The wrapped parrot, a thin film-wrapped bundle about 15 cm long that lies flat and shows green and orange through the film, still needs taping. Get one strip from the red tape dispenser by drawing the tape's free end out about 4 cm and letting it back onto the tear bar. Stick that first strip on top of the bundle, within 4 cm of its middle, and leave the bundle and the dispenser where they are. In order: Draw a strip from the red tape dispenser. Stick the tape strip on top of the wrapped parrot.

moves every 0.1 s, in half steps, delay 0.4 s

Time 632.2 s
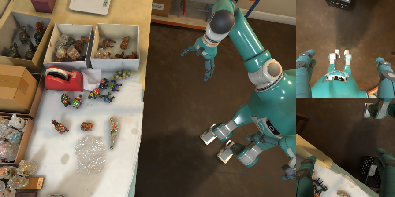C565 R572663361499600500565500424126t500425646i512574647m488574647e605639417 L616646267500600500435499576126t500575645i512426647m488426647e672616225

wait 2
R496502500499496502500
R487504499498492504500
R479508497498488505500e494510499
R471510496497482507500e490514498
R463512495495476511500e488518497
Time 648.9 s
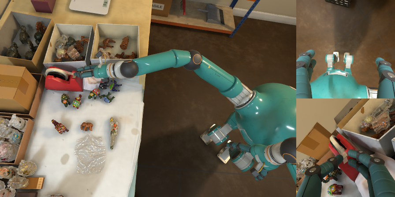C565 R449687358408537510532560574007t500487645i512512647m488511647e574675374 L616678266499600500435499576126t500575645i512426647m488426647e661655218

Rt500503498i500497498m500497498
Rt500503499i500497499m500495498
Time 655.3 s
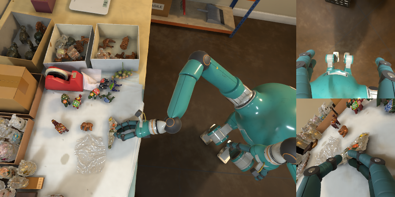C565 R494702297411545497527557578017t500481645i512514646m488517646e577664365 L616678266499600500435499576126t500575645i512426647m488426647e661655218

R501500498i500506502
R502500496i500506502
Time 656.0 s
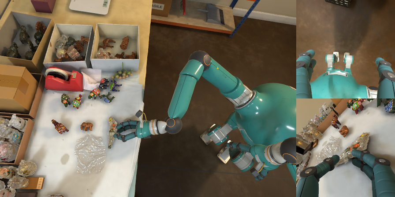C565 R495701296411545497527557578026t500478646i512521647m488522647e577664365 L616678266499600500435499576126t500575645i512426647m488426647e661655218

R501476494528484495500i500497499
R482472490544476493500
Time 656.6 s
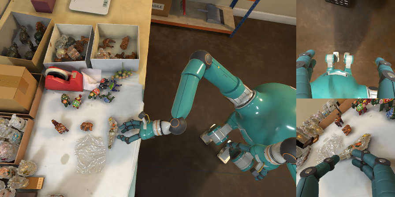C565 R498697295412548497522545587026t500478646i512522647m488521647e578662365 L616678266499600500435499576126t500575645i512426647m488426647e661655218

R480516491519486497500e489514484
R491518496509494500500e493512495
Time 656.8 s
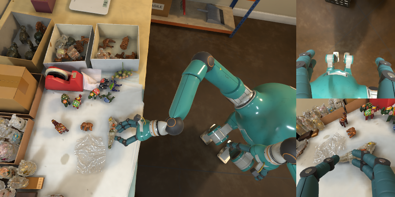C565 R494695293414551498514528595026t500478646i512522647m488521647e579660361 L616678266499600500435499576126t500575645i512426647m488426647e661655218

R496516500
R499512502
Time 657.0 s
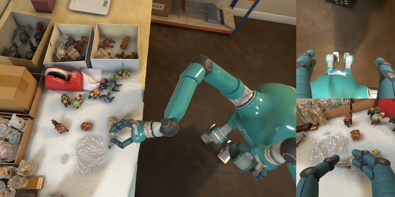C565 R490696292416554498506513599026t500478646i512522647m488521647e577662358 L616679266499600500435499576126t500575645i512426647m488426647e661655218

R499514502
R500516500
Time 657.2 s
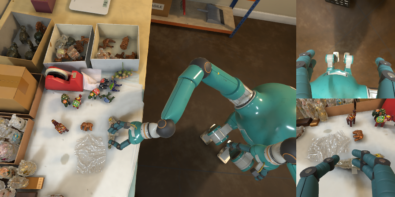C565 R488698291416555498502508600026t500478646i512522647m488521647e576663356 L616678266499600500435499576126t500575645i512426647m488426647e661655218

hold
Rm500501501
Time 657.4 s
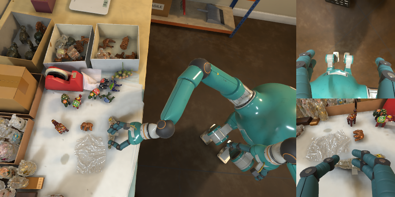C565 R488698291416554498502507600026t500478646i512522647m488520646e576664356 L616678266499600500435499576126t500575645i512426647m488426647e661656218

Rm500501501
Rm500502501
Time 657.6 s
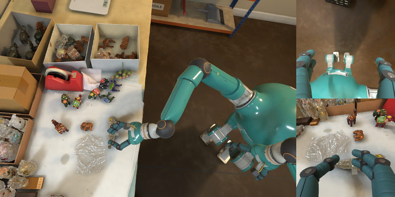C565 R488698291416554498502507600025t500478646i512522647m488520646e576664356 L616678267499600500435499576126t500575645i512426647m488426647e661655218

R499508502
R499494502
R500476504498500495500
R505454509499500493500
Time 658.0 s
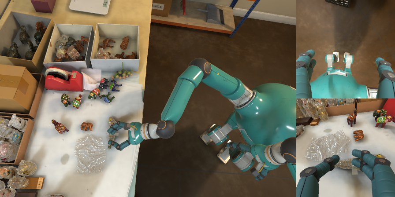C565 R488698291416554498502507600026t500478646i512522647m488520646e576664356 L616678267499600500435499576126t500575645i512426647m488426647e661656218

R514440519499500487500m500499500
R522434529501500477500
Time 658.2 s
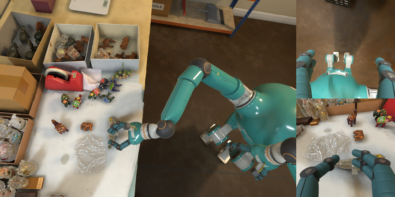C565 R488698291416554498502507600026t500478646i512522647m488520646e576664356 L616679266499600500435499576126t500575645i512426647m488426647e661656218

R526438535501500472500
R523452532500500474500
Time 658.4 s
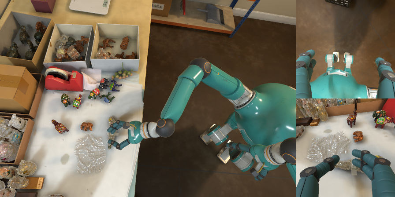C565 R488695292417556498502507600026t500478646i512522647m488522647e576663356 L616679266499600500435499576126t500575645i512426647m488426647e661656218

R515472522501502483500
R507488510501502492500
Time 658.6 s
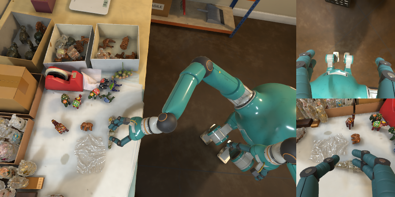C565 R490689294421561498502507600026t500478646i512522647m488522647e578662356 L616678266499600500435499576126t500575645i512426647m488426647e661656218

hold
R500502500500500500500
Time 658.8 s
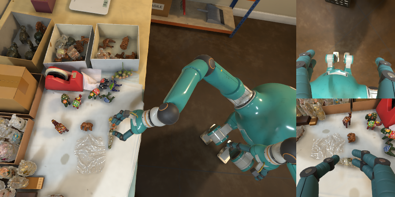C565 R493682298428569498503506600026t500478646i512522647m488521647e579660357 L616678266499600500435499576126t500575645i512426647m488426647e661655218

hold
hold
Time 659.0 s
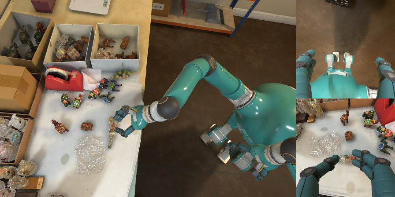C565 R494680300432573498504506600026t500478646i512522647m488521647e580659357 L616678266499600500435499576126t500575645i512426647m488426647e661655218

hold
hold
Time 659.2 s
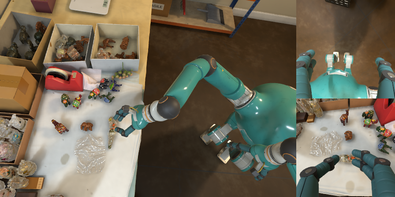C565 R495680300432573498504506600026t500478646i512522647m488521647e580659356 L616678266499600500435499576126t500575645i512426647m488426647e661656218

hold
hold
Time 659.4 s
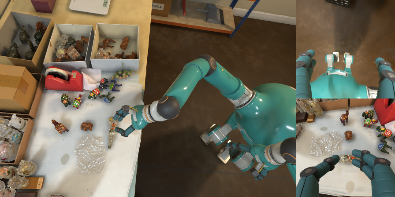C565 R495680300432573498504506600026t500478646i512522647m488521647e580659356 L616678266499600500435499576126t500575645i512426647m488426647e661656218

hold
hold
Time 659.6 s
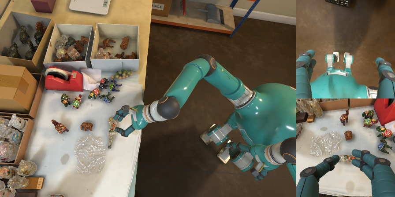C565 R495680300432573498504506600026t500478646i512522647m488521647e580659356 L616678266499600500435499576126t500575645i512426647m488426647e661656218

hold
hold
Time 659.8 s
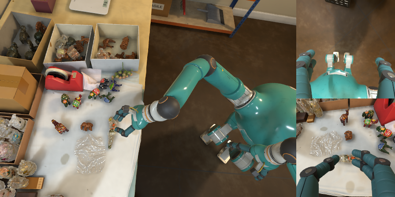C565 R495680300432573498504506600026t500478646i512522647m488521647e580659356 L616678266499600500435499576126t500575645i512426647m488426647e661656218

hold
hold
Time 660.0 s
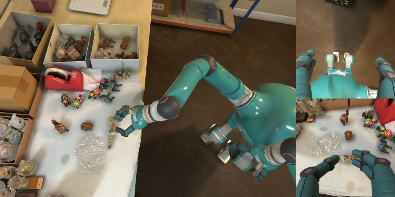C565 R495680300432573498504506600026t500478646i512522647m488521647e580659356 L616678266499600500435499576126t500575645i512426647m488426647e661656218

done
